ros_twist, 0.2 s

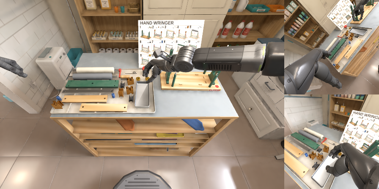R 539 -30 1001, -12 49 -86, 98 22 0, 33, tips 15 23 124, 24 71 125, 6 71 125, -10 40 67, -22 39 60. L 334 398 1164, -1 1 -100, -94 34 1, 96, tips 15 12 123, 21 -106 124, 4 -106 125, -13 -107 122, -28 -104 102. Base. Head 0 50. Camera 79 -8 1437, 63 0 -78, 0 -100 -1

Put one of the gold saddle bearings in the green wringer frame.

right_twist: {linear: {x: -0.018, y: 0.029, z: 0.009}, angular: {x: -0.03, y: -0.02, z: 0.00}}
right_gripper: {position: 0.033}
right_thumb: {thumb_x: 0.000, thumb_y: 0.000, thumb_z: 0.000}
right_index: {index_x: 0.000, index_y: 0.000, index_z: 0.000}
right_middle: {middle_x: 0.000, middle_y: 0.000, middle_z: 0.000}
right_ring: {ring_x: 0.000, ring_y: 0.000, ring_z: 0.000}
right_little: {little_x: 0.000, little_y: 0.000, little_z: 0.000}
left_twist: {linear: {x: -0.019, y: 0.032, z: -0.006}, angular: {x: -0.03, y: -0.02, z: 0.00}}
left_gripper: {position: 0.096}
left_thumb: {thumb_x: 0.000, thumb_y: 0.000, thumb_z: 0.000}
left_index: {index_x: 0.000, index_y: 0.000, index_z: 0.000}
left_middle: {middle_x: 0.000, middle_y: 0.000, middle_z: 0.000}
left_ring: {ring_x: 0.000, ring_y: 0.000, ring_z: 0.000}
left_little: {little_x: 0.000, little_y: 0.000, little_z: 0.000}
cmd_vel: {linear: {x: -0.004, y: 0.011}, angular: {z: -0.01}}
head: {pan: 0.00, tilt: 0.00}
